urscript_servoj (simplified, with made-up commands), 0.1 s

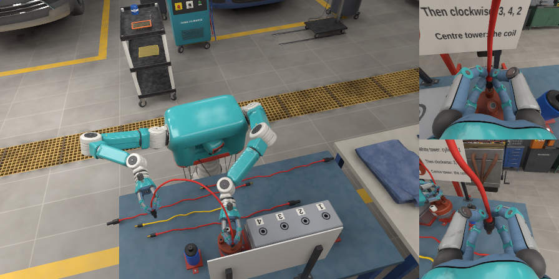R joints 116 107 -87 132 -130 45 26, 526 -346 246, 96 11 -26, -10 -72 -69, 13, tips 0 -8 118, 10 0 120, 0 19 122, -19 0 122. L joints 125 16 -109 63 -136 46 56, 714 -81 176, 95 -20 -24, 2 -72 69, 11, tips 0 9 121, 11 0 121, 0 -15 123, -15 0 123. Torso joints 255. Base. Camera 1148 -229 1213, -68 15 -72, 28 96 -6
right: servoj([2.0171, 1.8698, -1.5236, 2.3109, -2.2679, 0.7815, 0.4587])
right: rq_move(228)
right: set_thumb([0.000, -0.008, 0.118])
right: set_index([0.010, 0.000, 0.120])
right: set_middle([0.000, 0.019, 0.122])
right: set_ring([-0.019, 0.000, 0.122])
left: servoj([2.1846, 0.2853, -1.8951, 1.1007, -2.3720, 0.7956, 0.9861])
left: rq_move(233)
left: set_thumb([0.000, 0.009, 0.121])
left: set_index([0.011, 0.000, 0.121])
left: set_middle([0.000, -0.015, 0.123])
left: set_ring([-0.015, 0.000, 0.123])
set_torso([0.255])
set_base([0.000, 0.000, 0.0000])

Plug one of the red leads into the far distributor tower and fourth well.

right: servoj([2.0164, 1.8684, -1.5242, 2.3092, -2.2684, 0.7807, 0.4589])
right: rq_move(255)
right: set_thumb([0.000, 0.023, 0.089])
right: set_index([-0.031, 0.000, 0.068])
right: set_middle([0.000, -0.031, 0.064])
right: set_ring([0.031, 0.000, 0.065])
left: servoj([2.1726, 0.2796, -1.8969, 1.0952, -2.3859, 0.7939, 0.9947])
left: rq_move(255)
left: set_thumb([0.000, -0.007, 0.110])
left: set_index([-0.015, 0.000, 0.104])
left: set_middle([0.000, 0.015, 0.102])
left: set_ring([0.016, 0.000, 0.102])
